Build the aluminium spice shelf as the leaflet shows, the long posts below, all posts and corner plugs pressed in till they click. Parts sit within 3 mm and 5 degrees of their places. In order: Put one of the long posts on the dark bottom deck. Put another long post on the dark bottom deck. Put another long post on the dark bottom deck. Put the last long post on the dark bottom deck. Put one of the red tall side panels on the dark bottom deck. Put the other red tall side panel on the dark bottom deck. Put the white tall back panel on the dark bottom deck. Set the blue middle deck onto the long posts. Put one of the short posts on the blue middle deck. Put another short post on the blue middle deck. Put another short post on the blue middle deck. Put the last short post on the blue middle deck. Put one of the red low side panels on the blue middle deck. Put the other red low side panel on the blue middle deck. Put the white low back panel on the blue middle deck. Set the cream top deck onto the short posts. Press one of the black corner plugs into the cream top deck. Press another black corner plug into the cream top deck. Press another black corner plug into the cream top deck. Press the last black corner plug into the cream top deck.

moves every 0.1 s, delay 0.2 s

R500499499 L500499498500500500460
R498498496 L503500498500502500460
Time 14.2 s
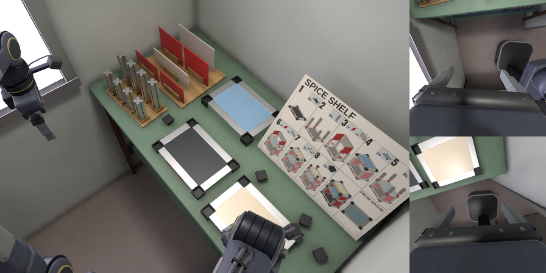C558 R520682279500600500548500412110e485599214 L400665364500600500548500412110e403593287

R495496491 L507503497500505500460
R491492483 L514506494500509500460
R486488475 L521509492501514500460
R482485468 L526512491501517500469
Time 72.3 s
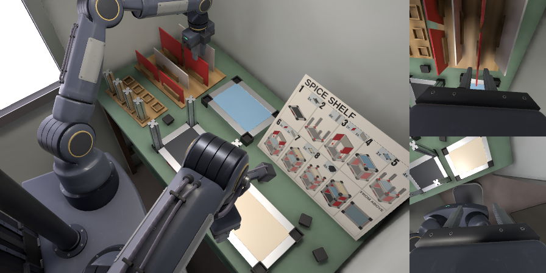C558 R504652296500600500540500408070e463598230 L495710466500600500573500568026e435626422

L499516499
L499507499
hold
hold
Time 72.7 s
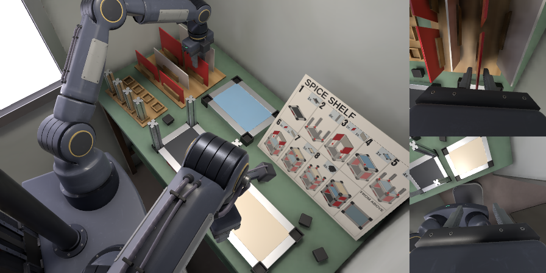C558 R504652296500600500540500408070e463598230 L495718466500600500572500569026e436628424

L500499499500500500474
hold
hold
hold
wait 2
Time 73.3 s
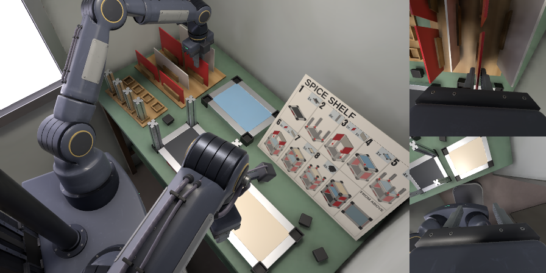C558 R504652296500600500540500408070e463598230 L495718466500600500572500569004e436628424

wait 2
L499497499
L499493499
L499487499
L500477498
L500470495500502500500
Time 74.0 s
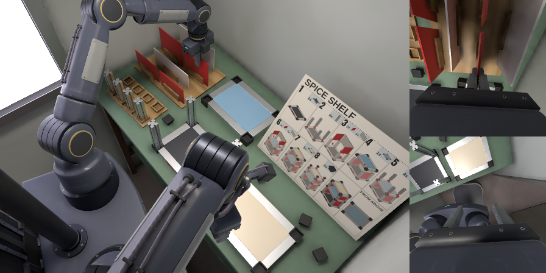C558 R504652296500600500540500408070e463598230 L495715466500600500572500569003e435627423

L500469487500505500500
L501474478500509501500
L503479468500513500500e491484489
L505483460500516500500e490484488
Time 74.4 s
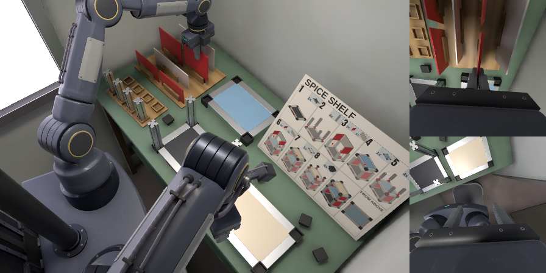C558 R504652296500600500540500408070e463598230 L495705462500600500576500565003e433621419

L504485456500518500500
L505486456500519500500
L505487456500518500500
L505487455500518500500
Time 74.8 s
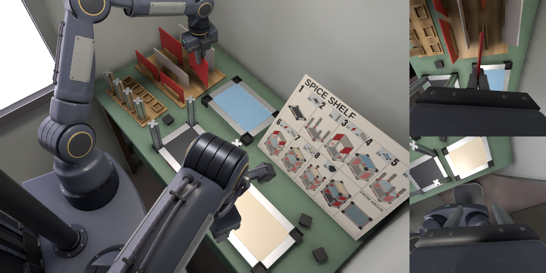C558 R504652296500600500540500408070e463598230 L497698446500600500589500545003e429614413

L504487455500519500500
L504487456500519500500
L505487456499518501500
L505487456499518501500e499495494
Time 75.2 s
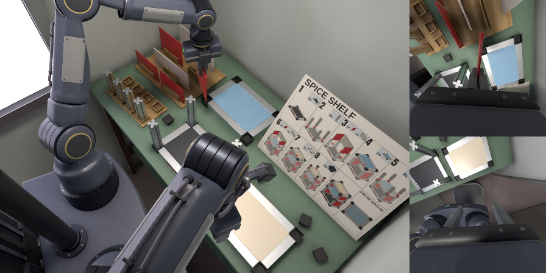C558 R504652296500600500540500408070e463598230 L499693427501600501598499519003e427608407

L505488456500519500500
L504488456500519500500
L504488456500518500500
L504488456500518500500
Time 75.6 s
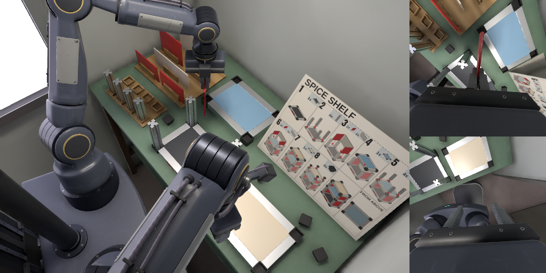C558 R504652296500600500540500408070e463598230 L501688409500600501600500492003e426606404

L505487456499518500500
L505487456499518500500
L504488457500518500500
L504488456500519500500e512501497
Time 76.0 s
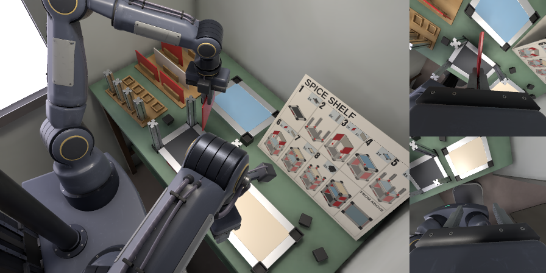C558 R504652296500600500540500408070e463598230 L503683390500600500594500466003e429604401

L504488456500519500500
L504489456500518500500
L504490457500518500500
L504493460500517500500
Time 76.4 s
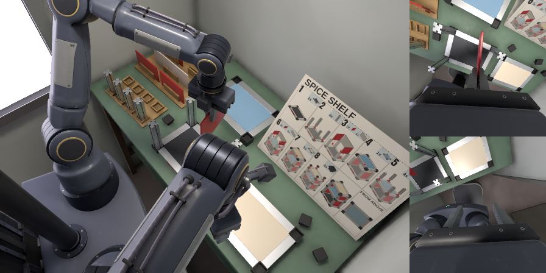C558 R504652296500600500540500408070e463598230 L505678372500600501581500441003e434604398

L504499469499513500500
L502504478499509500500
L500506489
L499505496
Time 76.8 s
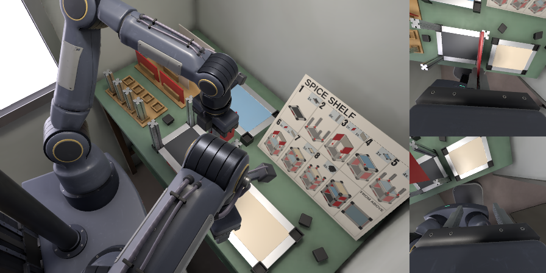C558 R504652296500600500540500408070e463598230 L507677357500600500566500425003e441605396

L499502500500500499500
hold
hold
hold
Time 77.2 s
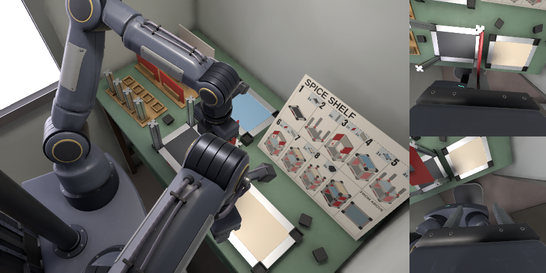C558 R504652296500600500540500408070e463598230 L507679355500600500564500423003e442605396

hold
hold
L499500501
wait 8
L498501499
L498503499
L498504499
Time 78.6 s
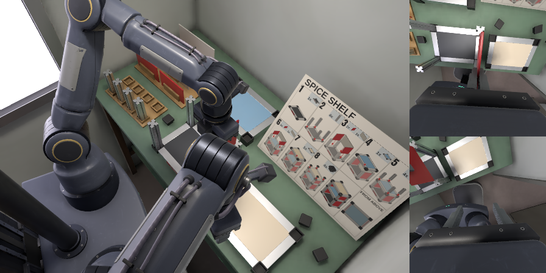C558 R504652296500600500540500408070e463598230 L507679355500600500564500423003e441605396

L499505500
L499505500
L499505500
L499503500
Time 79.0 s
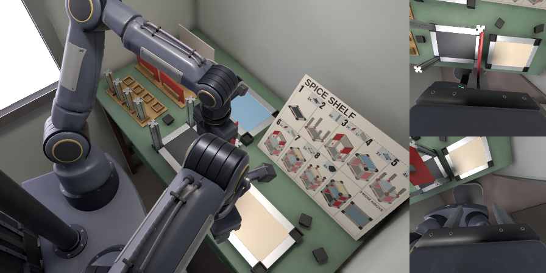C558 R504652296500600500540500408070e463598230 L507681355500600500564500423003e442606396

hold
hold
L499507500e505505504
L499515500
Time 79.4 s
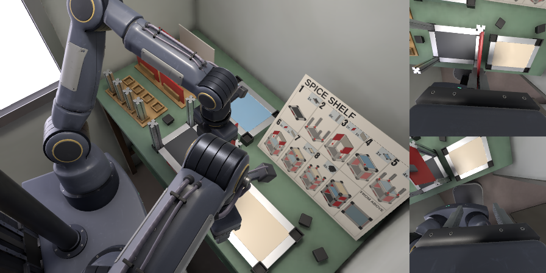C558 R504652296500600500540500408070e463598230 L507683355500600500564500424003e442606396

L499525500
L499531500
L498535500
L499534500
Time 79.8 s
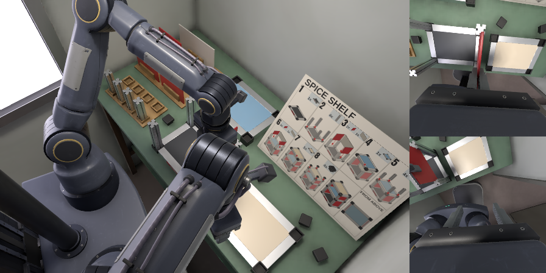C558 R504652296500600500540500408070e463598230 L507691355500600500564500423003e446609398

L499534499
L499533499
L499528500e514512504
L499521500
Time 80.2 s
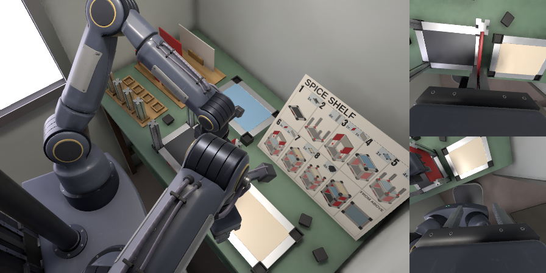C558 R504652296500600500540500408070e463598230 L507706355500600500564500423003e452613398

L499512500
L499506500
hold
L499500500
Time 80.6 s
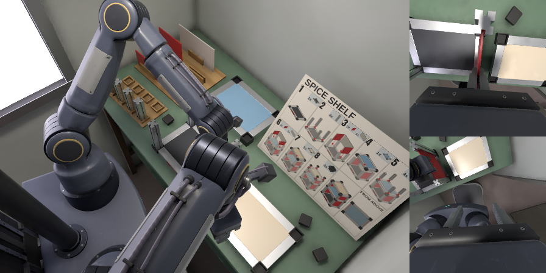C558 R504652296500600500540500408070e463598230 L507714355500600500564500423003e456616399

L499500500
hold
L499500500500500500523
hold
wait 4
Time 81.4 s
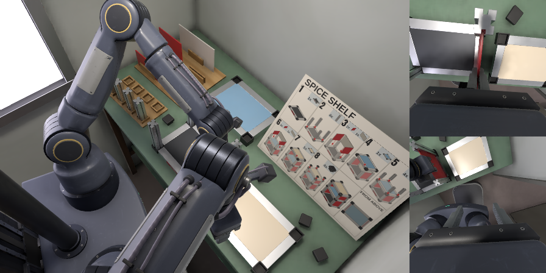C558 R504652296500600500540500408070e463598230 L507714355500600500564500423012e456616399

L499498500
L499492500
L499485501
L498475504500499500500
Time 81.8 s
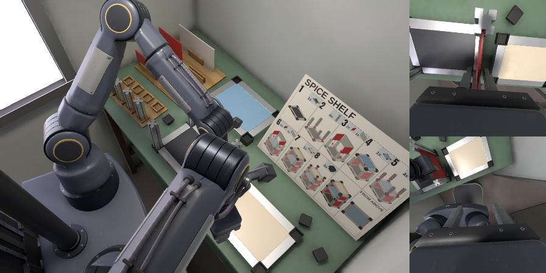C558 R504652296500600500540500408070e463598230 L507713355500600500564500423026e455616399

L496469510500496500500
L493471523500492500500
L489479535500488500500
L486488545500485500500e467492510
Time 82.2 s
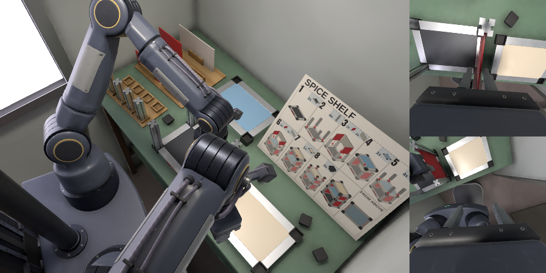C558 R504652296500600500540500408070e463598230 L506703358500600500567500426026e446610400

L485493549500483500500e468494510
L485495551500483500500
L485495551501483500500
L485495550501483500500
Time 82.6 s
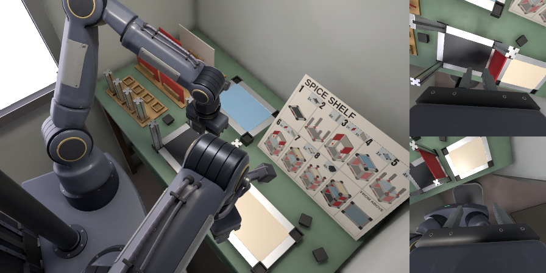C558 R504652296500600500540500408070e463598230 L501699377500600500582500443026e432607403

L485495550500483500500
L485496551500482500500
L484497551500482501500
L484499551500483501500e488503506
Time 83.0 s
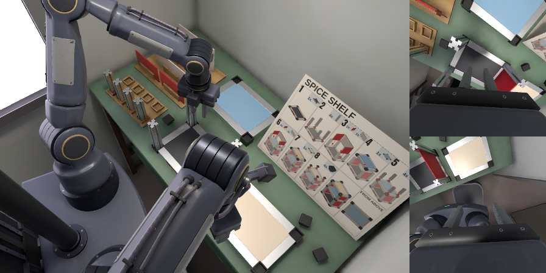C558 R504652296500600500540500408070e463598230 L494697402501600500595499468026e423605404

L485501550501483500500e491504508
L485503551501483500500
L486503549500483500500
L485504550500483500500
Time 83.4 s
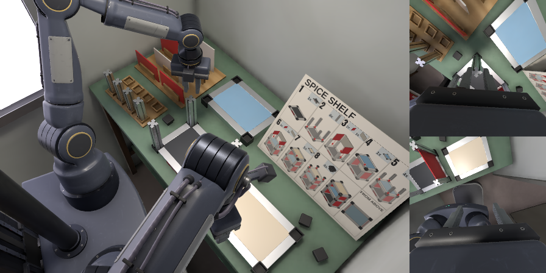C558 R504652296500600500540500408070e463598230 L488697424500600500600500494026e419606406

L485504550501483500500
L485504549501483500500
L485504549501483500500
L485504551501483500500e502516517
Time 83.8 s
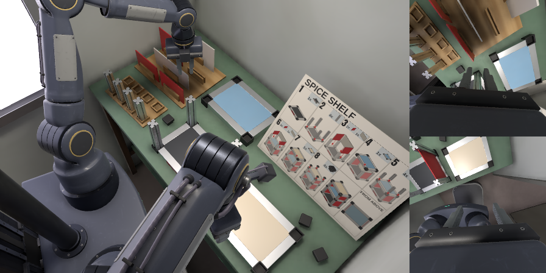C558 R504652296500600500540500408070e463598230 L482699445500600500598500519026e419609411

L485504550500483500500
L484504551500482500500
L485504550501483500500
L485504549501483500500
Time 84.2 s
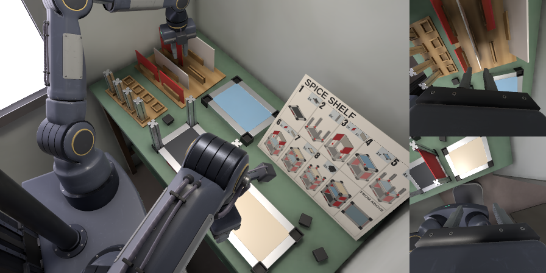C558 R504652296500600500540500408070e463598230 L477701464500600499592501540026e421617418

L486504547501484500500
L488505540501486500500
L490505531501489500500
L494503520501493499500
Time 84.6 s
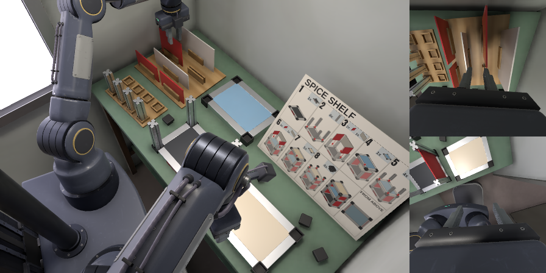C558 R504652296500600500540500408070e463598230 L471703485500600500579501561026e425627426

L497501510500496500500
hold
L500499500501500500500
hold
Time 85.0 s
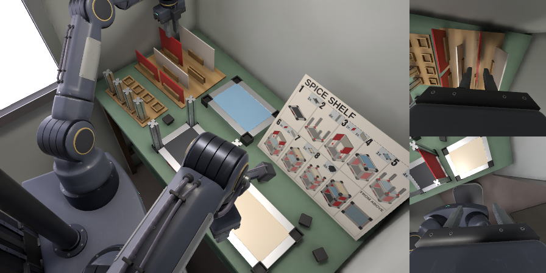C558 R504652296500600500540500408070e463598230 L469705493500600499573501569026e427633429

hold
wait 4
L500498498
hold
hold
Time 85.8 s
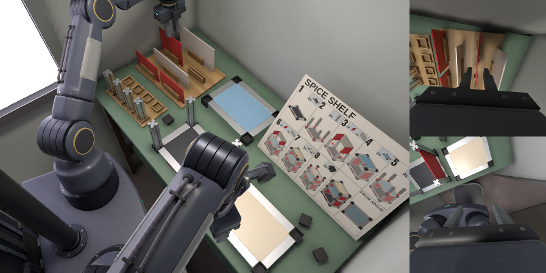C558 R504652296500600500540500408070e463598230 L469705493500600500573500568026e427632428

hold
L499506499
L499514498
L499522498
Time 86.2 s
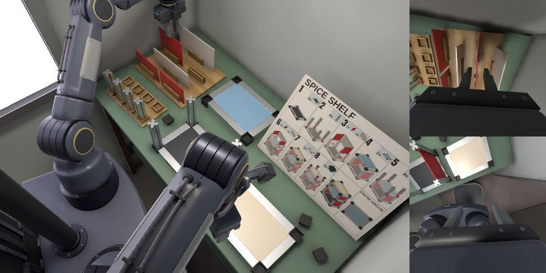C558 R504652296500600500540500408070e463598230 L469705493500600501573500568026e427632429

L499526498e497511507
L499523499e497511506
L499517499
L500507499
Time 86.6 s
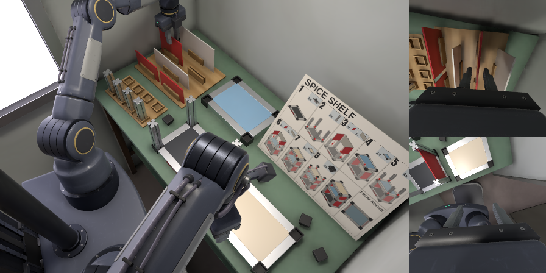C558 R504652296500600500540500408070e463598230 L469716493500600500573500569026e426636431

hold
L499499499
hold
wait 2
L500499499500500500474
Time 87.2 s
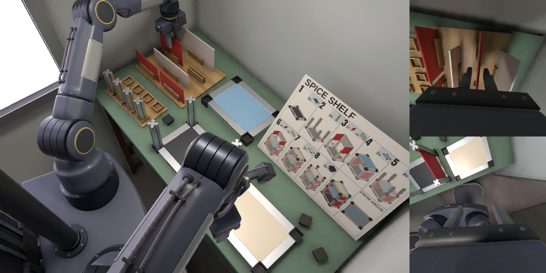C558 R504652296500600500540500408070e463598230 L469718493500600500573500568026e426637431

hold
hold
L499498498
hold
L499498499
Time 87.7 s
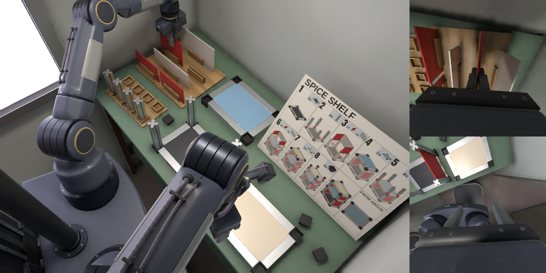C558 R504652296500600500540500408070e463598230 L469718493500600500573500568004e426637431

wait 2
L500495499
L500490499
L500482498
L499472498
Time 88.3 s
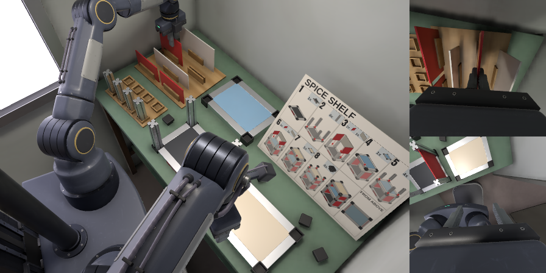C558 R504652296500600500540500408070e463598230 L469717493500600500573500569003e426636431

L499465493500502500500
L500464485500507500500
L501464476500511500500
L500466468500515500500
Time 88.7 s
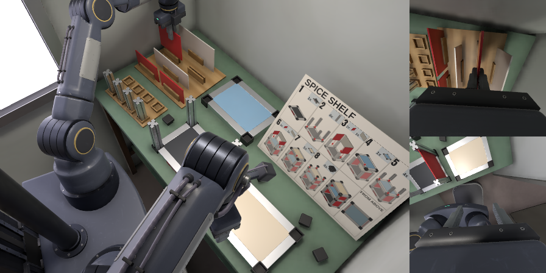C558 R504652296500600500540500408070e463598230 L469705491500600500574500567003e425629427

L500471463500518500500
L501477461500519500500
L502484460499519500500
L501488460499518500500
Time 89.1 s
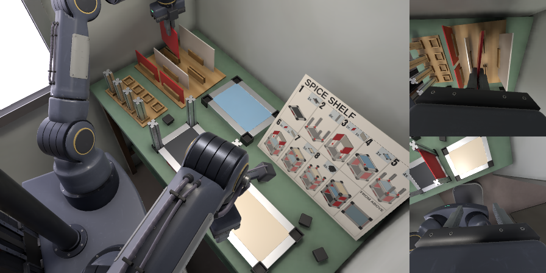C558 R504652296500600500540500408070e463598230 L469693478500600501588499548003e419616418

L501490461500518500500
L500491461500519500500
L500491461499519500500e487486483
L501491462499518500500e488488484
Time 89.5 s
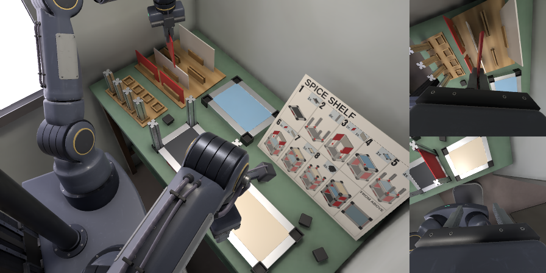C558 R504652296500600500540500408070e463598230 L470688462500600501597500522003e413608409

L501491462500518500500e489487482
L501491461500518500500
L500491462500518500500
L500491462500518500500
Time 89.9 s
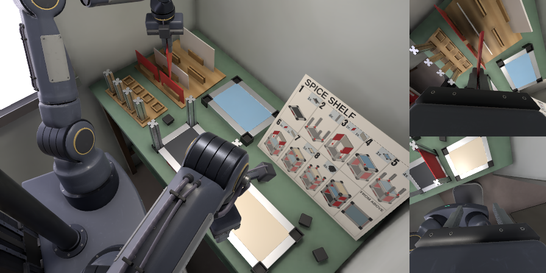C558 R504652296500600500540500408070e463598230 L470685446500600500600500495003e408602401

L501490461500518500500
L501491462499518501500
L500491462499518501500
L500491461500519500500
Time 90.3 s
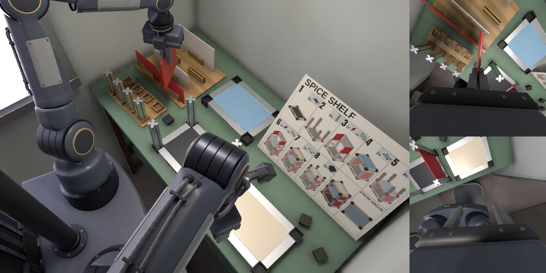C558 R504652296500600500540500408070e463598230 L471681430500600501595500469003e405598393

L500491462500518499500
L501491462500518500500
L501492462500518500500
L501494463500518500500
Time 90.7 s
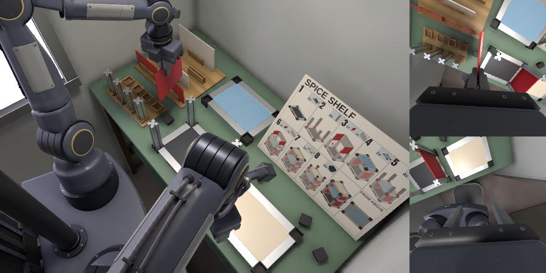C558 R504652296500600500540500408070e463598230 L471678414500600500583500445003e401595386

L500498468499515500500
L500503477499511500500
L500505487500507500500
L499505495
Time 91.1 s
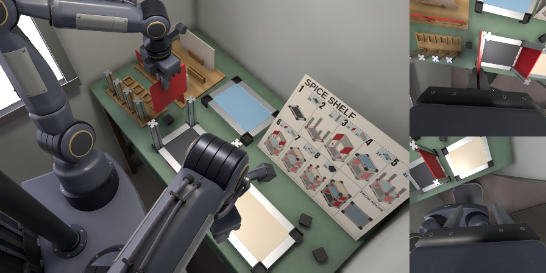C558 R504652296500600500540500408070e463598230 L471677399500600500568500426003e399594382

L499504498
hold
hold
hold
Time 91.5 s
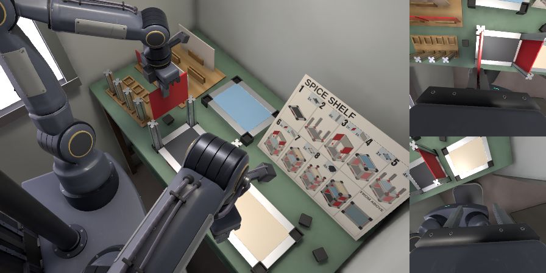C558 R504652296500600500540500408070e463598230 L471679397500600500564500423003e399594382

hold
hold
L499499500
L499500500
hold
hold
L499499500
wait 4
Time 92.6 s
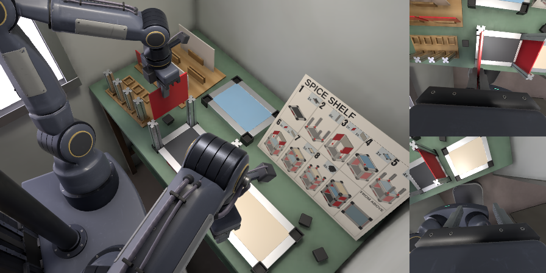C558 R504652296500600500540500408070e463598230 L471679397500600500564500424003e399594382

hold
L500501499
L500503499
L500505499
L499505499
L499505499
L499505499
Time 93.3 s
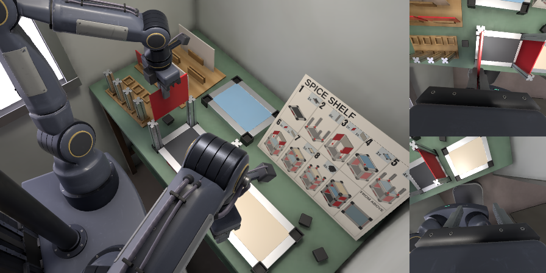C558 R504652296500600500540500408070e463598230 L472681397500600500564500424003e399595383

hold
hold
L499499500
hold
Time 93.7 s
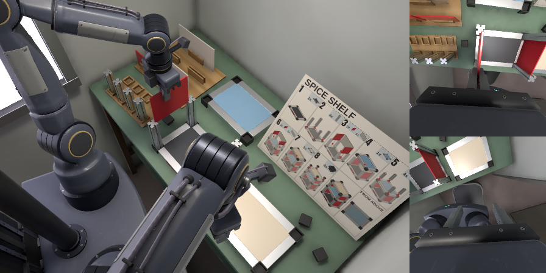C558 R504652296500600500540500408070e463598230 L471683397500600500564500423003e400595384

L499501500
L500507500
L499515499
L499524499
L499531499
